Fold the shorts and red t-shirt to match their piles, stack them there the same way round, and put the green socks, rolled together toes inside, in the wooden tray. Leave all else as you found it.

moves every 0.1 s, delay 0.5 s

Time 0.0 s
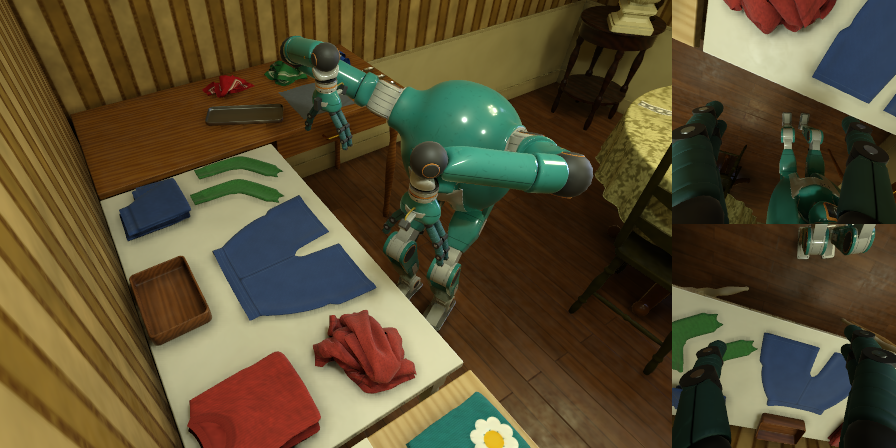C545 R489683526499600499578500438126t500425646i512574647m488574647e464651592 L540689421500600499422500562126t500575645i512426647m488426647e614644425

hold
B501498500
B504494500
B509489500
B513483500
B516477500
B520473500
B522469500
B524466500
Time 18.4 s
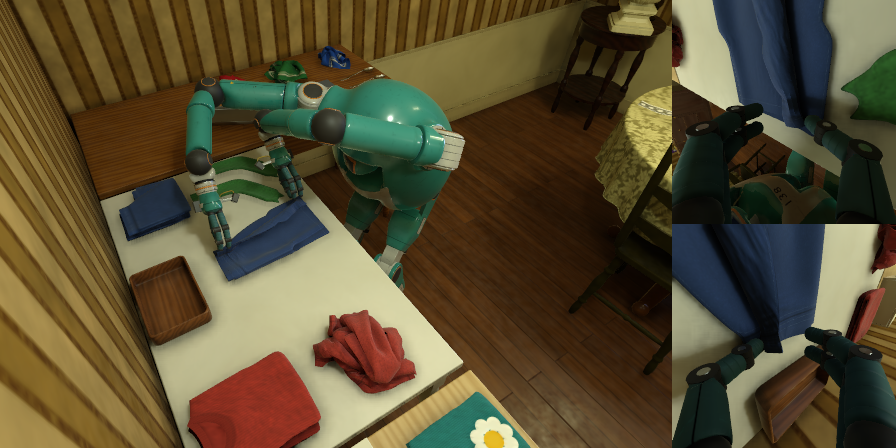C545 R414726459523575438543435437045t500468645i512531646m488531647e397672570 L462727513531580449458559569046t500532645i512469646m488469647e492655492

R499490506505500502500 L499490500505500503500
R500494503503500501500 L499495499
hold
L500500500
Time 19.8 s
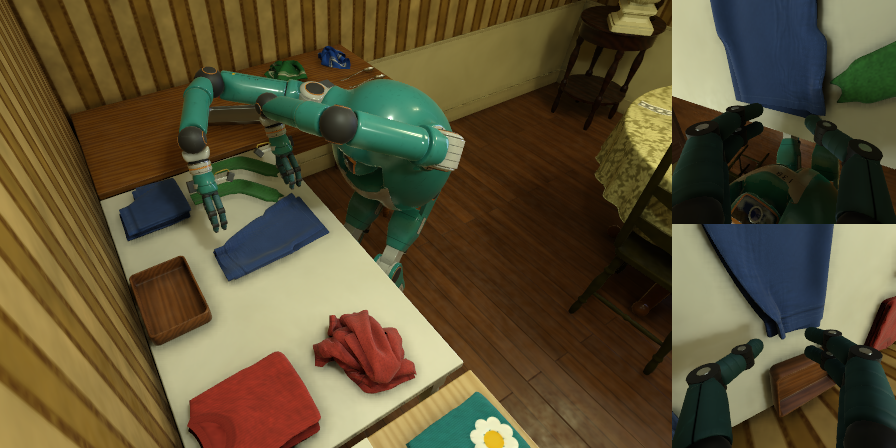C545 R412716468517588456551454427048t500467646i512532646m488532647e399664568 L461717511521591466449540576049t500534645i512468646m488468647e499646476

R504500509502489506500 L505500477503485507500
R505499509501489506500 L504500479503485507500
R506499509501489505500 L503500480503484506500
R506500508502489505500 L502500481504484506500
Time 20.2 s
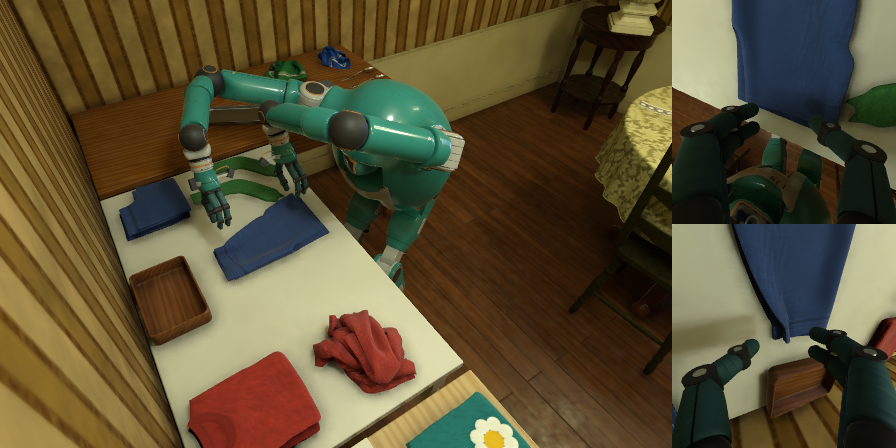C545 R412716472516590461565460435055t500464645i512536646m488535647e399664569 L464717502519595475431531565055t500537645i512464646m488464646e506643464

R507500508502488506500 L501500482504485507500
R509500507501488506500 L501499483503485507500
R509500507501488505500 L500500485503485506500
R510501507502487505500 L498501486503486505500
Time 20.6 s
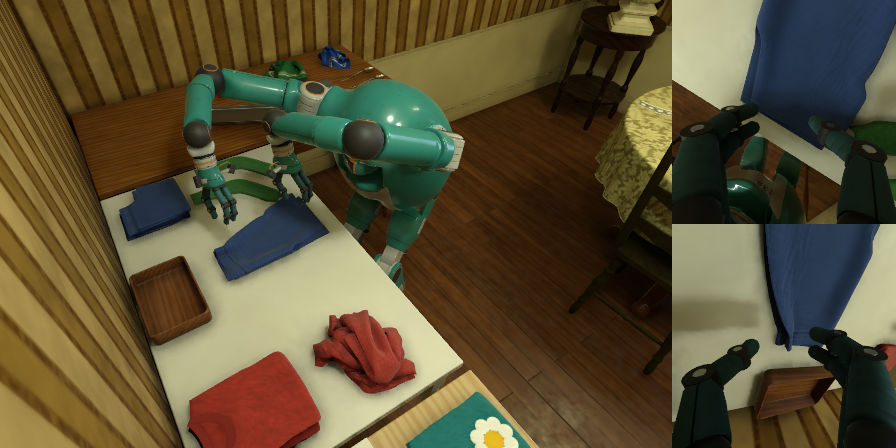C545 R414716476514593465578468447055t500463645i512536646m488535647e399663571 L466717492513598484415520548056t500537645i512464646m488464646e514642453

R513501507502485505500 L496501485503486503500
R515502507502484504500e501496496 L495501484503486502500e508500494
R516502508502483504500 L494503484503486502500
R517503509503483504500 L494503485502486502500
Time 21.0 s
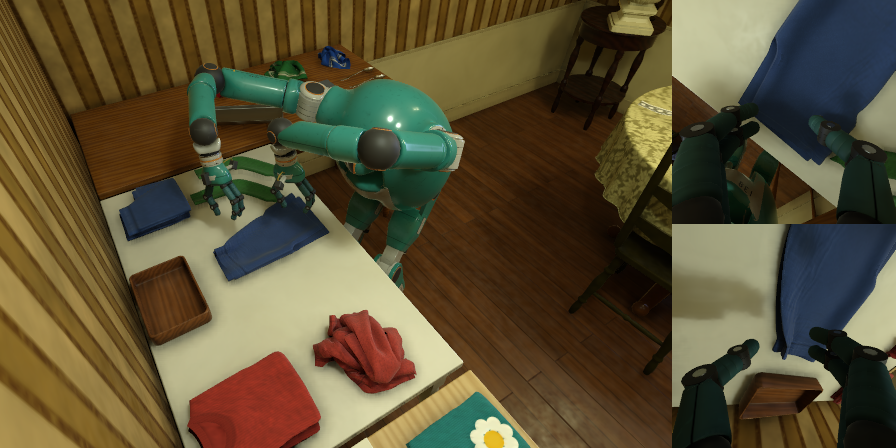C545 R418716479512595470589476461055t500463645i512536646m488535647e399663571 L466717485506599491404508528056t500537645i512464646m488464646e522642445

R518504509503484504500 L494504485502487502500
R517505508502484504500 L494505486503487502500
R517505508502483504500 L494505487503486502500
R516505508502483504500 L494505489503486502500
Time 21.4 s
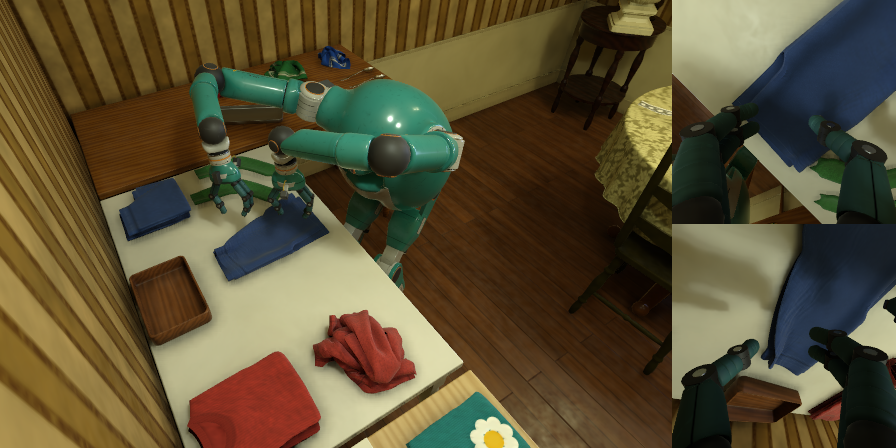C545 R423717482512596475597484481055t500463645i512536646m488535647e399661569 L464718478503600497400503507056t500537645i512464646m488464646e526643442

R515505507502483505500 L495505491503486502500
R513506506502484505500 L496506493502486502500
R513508505502484504500e502498489 L496508495502486501500
R515514505502483503500 L495513496502487500500
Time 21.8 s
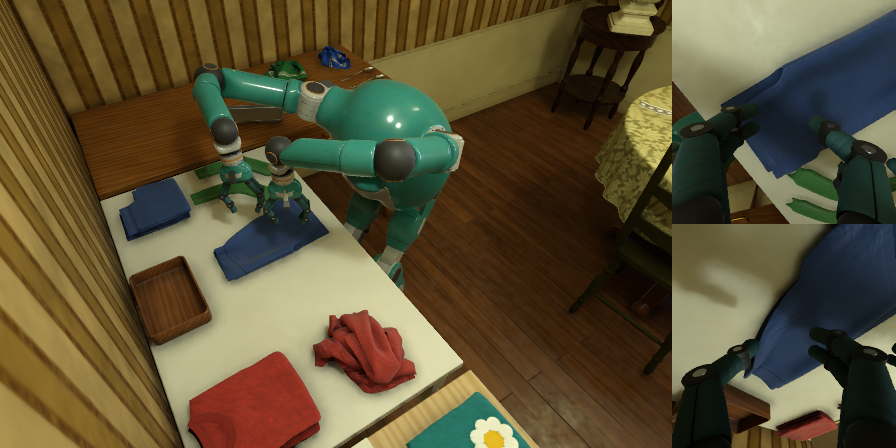C545 R431719486510598482599490505055t500463645i512536646m488535647e399662567 L461720472500600502401501487056t500537645i512464646m488464646e528645439

R517519506503484503500 L495517497502487500500
R512519504502487503500 L497516499501489500500
R507515501501491502500 L498512500501492500500
R503508500501495501500 L499507500
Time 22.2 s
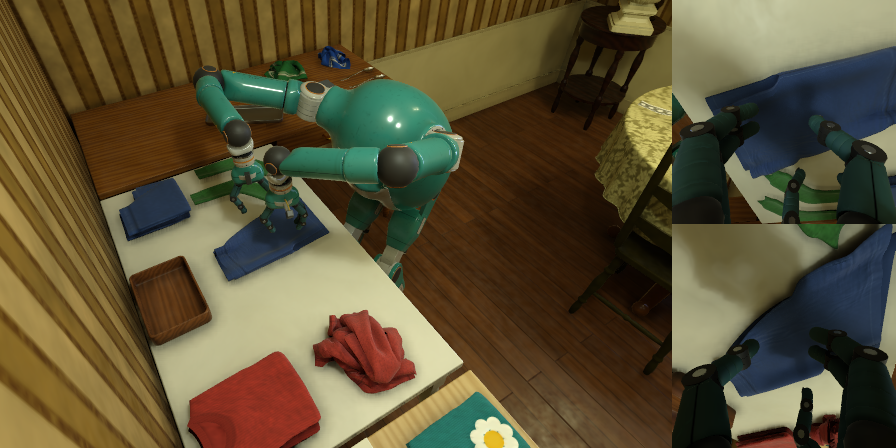C545 R437721489507599487595497530055t500463645i512536646m488535647e400662563 L459722468497600505406499466056t500537645i512464646m488464646e529647437

L500502500500499501500
hold
L500499500500500500500
L500500500
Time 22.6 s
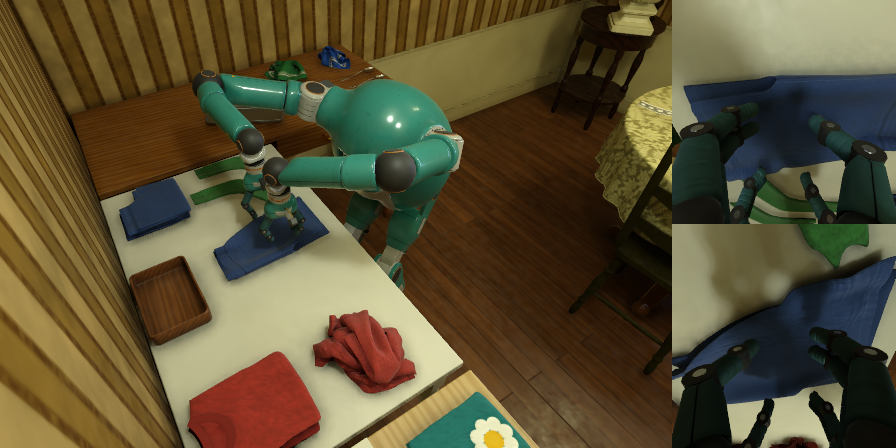C545 R443729491505600492587500550055t500463645i512536646m488535647e400664558 L457729468496600507414500450056t500537645i512464646m488464646e527650437

R499501500 L500501500
R500505500 L500505500
R500509500 L500510500
R500511500 L500512501
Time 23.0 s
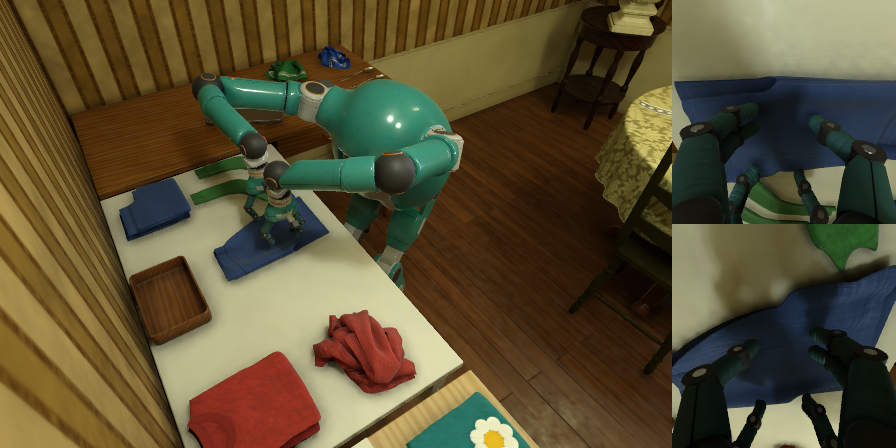C545 R443730491504600493585500552055t500463645i512536646m488535647e400664557 L457730468495600507415500448056t500537645i512464646m488464646e527650437

R500511500 L500512501
R500510501 L500512500
R500510500 L500511500
R500506500 L500507500
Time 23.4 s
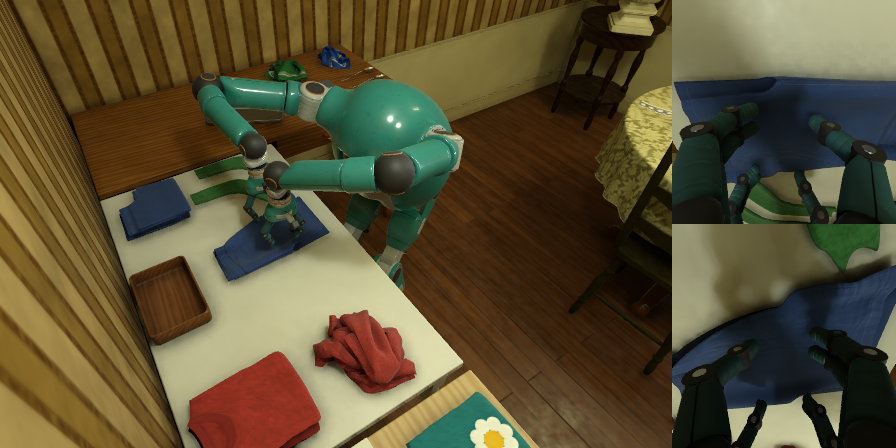C545 R443731491504600493585500552055t500463645i512536646m488535647e400665557 L457731468495600507415500448056t500537645i512464646m488464646e527651436

hold
R500504500t500499500
Rm500501500
Rt500504500i500496501m500496500 Lt500496500i500504501m500504500
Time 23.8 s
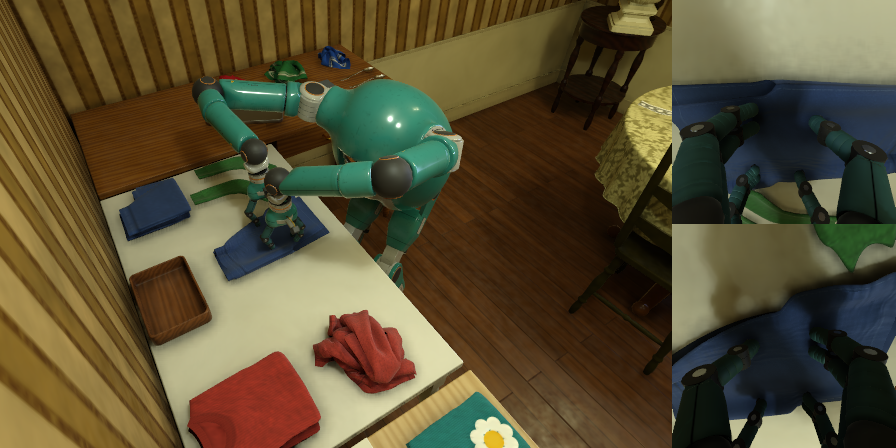C545 R443736491504600493585500552055t500463645i512536646m488535647e399667557 L457736468495600508415500448056t500537645i512464646m488464646e525654436

Rt500505500m500495500 Lt500495500m500505500
Ri500496501
Rt500505500i500495500m500495500 Lt500495500i500505500m500505500
Rt500505500m500495500 Lt500495500i500505500m500505500
Rt500505500m500495500 Lt500495500m500505500
Rt500505500m500495500 Lt500495500i500505500m500505500
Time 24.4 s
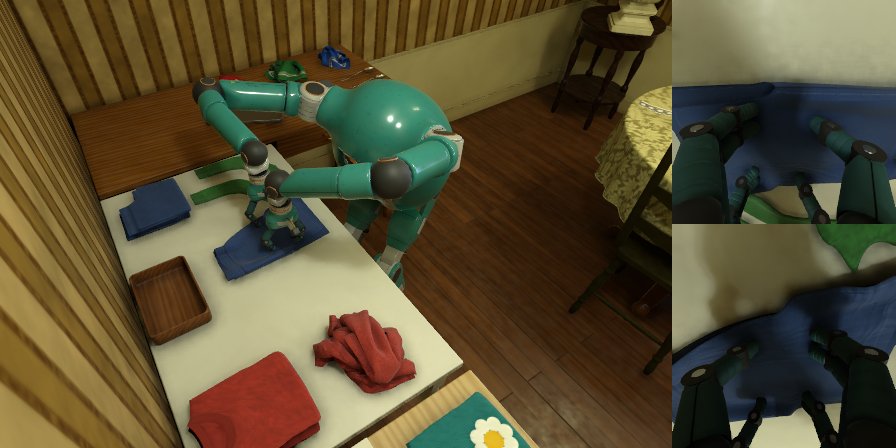C545 R443736491505600493585500552054t500464645i512535646m488534647e399667557 L457737468496600507415500448053t500536645i512465646m488466647e525654436

Rt500505500i500496501m500495500 Lt500495500m500505500
Rt500505500m500495500 Lt500495500i500505500m500505500
Rt500505500i500501501m500495500 Lt500495500m500505500
Rt500505500m500495500 Lt500495500m500505500
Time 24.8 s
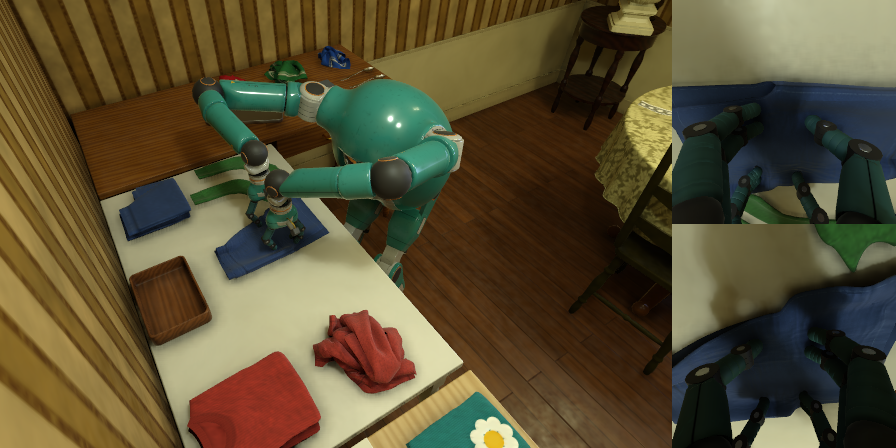C545 R443736491505600493585500552046t500469645i512533646m488529647e399667557 L457737468496600508415500448045t500531645i512468646m488471647e525654436

Rt500505500m500494500 Lt500495500i500505500m500505500
Rt500505500m500494500 Lt500494500i500499500m500505500
Rt500505500m500494500 Lt500494500m500505500
Rt500505500m500493499 Lt500494500m500506500
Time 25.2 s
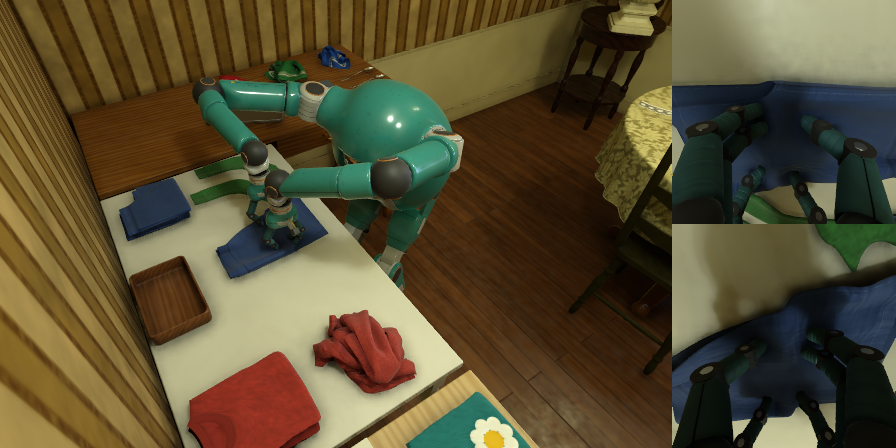C545 R443736491505600493585500552038t500473646i512532646m488525647e399667557 L457737468496600508415500448037t500526646i512470646m488476647e525654436

Rt500505500m500492499 Lt500494500i500499501m500506500
Rt500506500 Lt500494500m500506500
Rt500506500m500493499 Lt500494499m500507499
Rt500506500m500498499 Lt500493499m500508499
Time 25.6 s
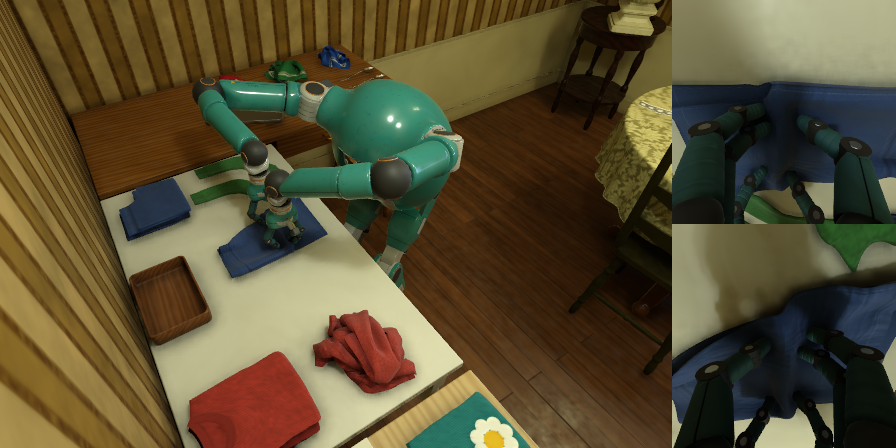C545 R443736491505600493585500552032t500478646i512532646m488522647e399667557 L457737468495600507415500448029t500521646i512472646m488480647e525654436

Rt500506500 Lt500494499m500508499
Rt500506500 Lt500494500m500505499
Rt500506499 Lt500495500m500502499
Rt500506499 Lt500494499
